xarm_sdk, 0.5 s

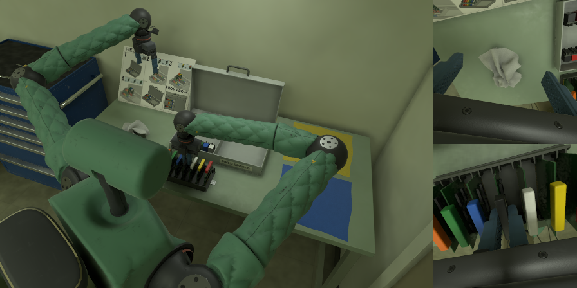R 464 234 940, 0 0 -100, 41 -91 -1, 11. L 605 650 1160, 0 0 -100, 0 -100 0, 110. Base. Camera -92 -423 1835, 55 49 -68, 69 -72 3
right.set_servo_cartesian([464.0, 233.7, 939.7, -179.7, 0.1, 24.1])
right.set_gripper_position(86)
left.set_servo_cartesian([605.4, 650.3, 1160.3, 180.0, 0.1, 0.0])
left.set_gripper_position(850)
base.move(0.0, 0.0, 0.0)

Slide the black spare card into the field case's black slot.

right.set_servo_cartesian([465.0, 232.9, 1003.0, -180.2, 0.0, 24.2])
right.set_gripper_position(0)
left.set_servo_cartesian([605.6, 650.3, 1160.2, 180.0, 0.0, 0.0])
